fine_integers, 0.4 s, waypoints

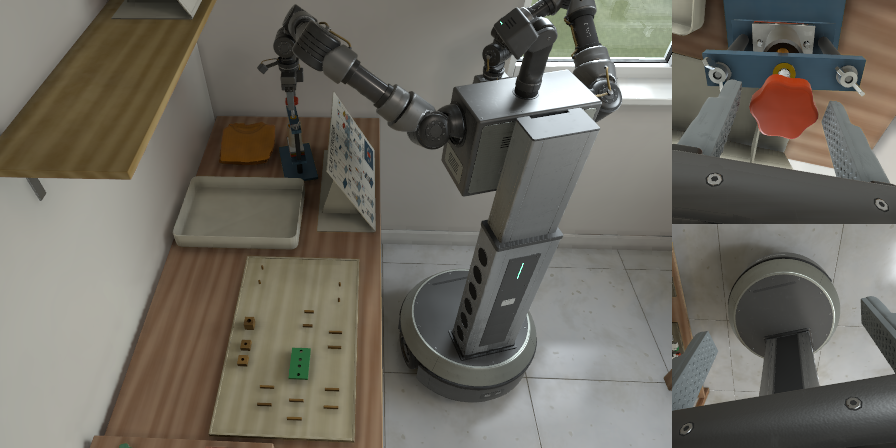R 378 -87 995, 0 0 -100, 0 -100 0, 110. L 468 588 1080, 0 0 -100, 97 -23 0, 63. Base. Camera -1020 764 2063, 67 -14 -73, -23 -97 -2
37780,-8676,99535,31410,0,-4,11000,46779,58762,107973,24600,19517,0,6269,0,0,0

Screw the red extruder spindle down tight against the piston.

37805,-8706,99472,31412,-6,1,11000,46833,58756,107996,13832,28177,2,6269,-6,-1,4
